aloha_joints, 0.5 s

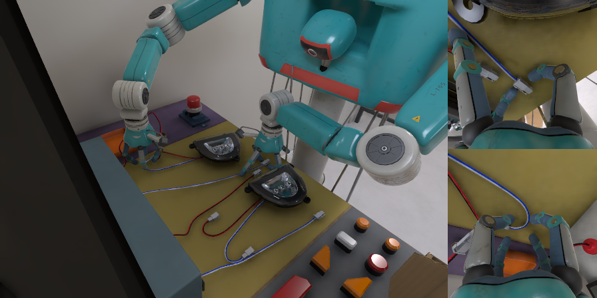R joints 48 44 -65 78 -114 74 -108, 481 -285 888, 0 -1 -100, 87 -50 1, 38, tips 0 -26 123, 25 0 123, 0 26 123, -40 0 127. L joints 45 2 -88 94 -137 88 4, 201 -51 861, 0 -1 -100, -15 -99 1, 29, tips 0 21 111, 93 0 111, 0 -21 111, -96 0 108. Torso joints 610. Base. Camera 717 284 1403, -55 -55 -63, -73 69 3
[0.788, 0.032, -1.537, 1.647, -2.397, 1.535, 0.069, 0.23, 0.000, 0.021, 0.111, 0.093, 0.000, 0.111, 0.000, -0.021, 0.111, -0.096, 0.000, 0.108, 0.846, 0.769, -1.137, 1.367, -1.992, 1.293, -1.879, 0.30, 0.000, -0.026, 0.123, 0.025, 0.000, 0.123, 0.000, 0.026, 0.123, -0.040, 0.000, 0.127, 0.610, 0.000, 0.000, 0.000]

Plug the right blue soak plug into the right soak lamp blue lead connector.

[0.787, 0.032, -1.538, 1.644, -2.398, 1.533, 0.067, 0.26, 0.000, 0.022, 0.111, 0.095, 0.000, 0.109, 0.000, -0.024, 0.113, -0.096, 0.000, 0.109, 0.845, 0.774, -1.135, 1.366, -1.989, 1.291, -1.885, 0.31, 0.000, -0.026, 0.123, 0.026, 0.000, 0.123, 0.000, 0.027, 0.124, -0.026, 0.000, 0.123, 0.610, 0.000, 0.000, 0.000]
